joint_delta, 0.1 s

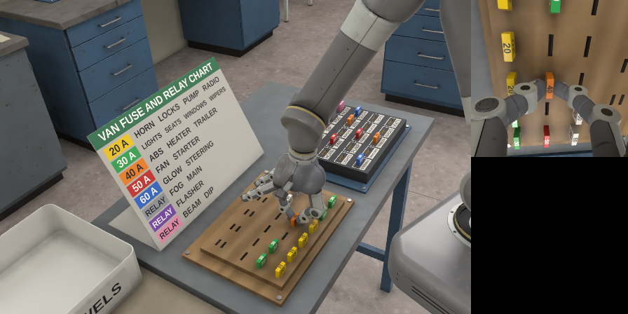R joints -18 15 5 136 -11 27 0, 422 151 29, 10 4 -99, 94 33 10, 5, tips 0 -15 176, 30 125 157, 0 13 179, -30 124 157. Torso joints 726. Camera -207 689 799, 69 -43 -58, -58 -81 -9

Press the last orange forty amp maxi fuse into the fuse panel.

R500501500500500499500495t500530482i500493506m500454467r500493506
